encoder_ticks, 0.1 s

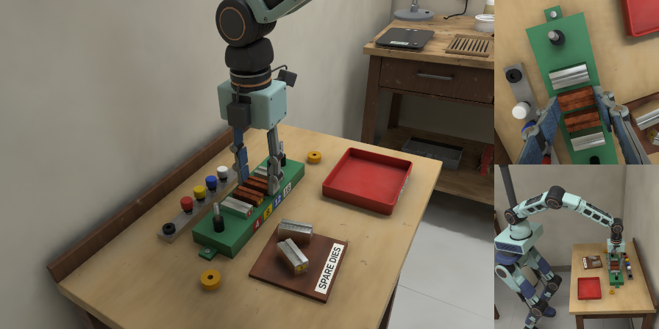R joints 13 58 25 70 -26 58 -94, 651 6 53, 0 0 -100, -95 -32 0, 51. Torso joints 354. Base. Camera 200 350 465, 67 -48 -56, -62 -78 -7
2200,2705,2335,2843,1758,2706,981,51,354,0,0,2048

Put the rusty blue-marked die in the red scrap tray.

2205,2685,2341,2846,1764,2722,976,42,354,0,0,2048
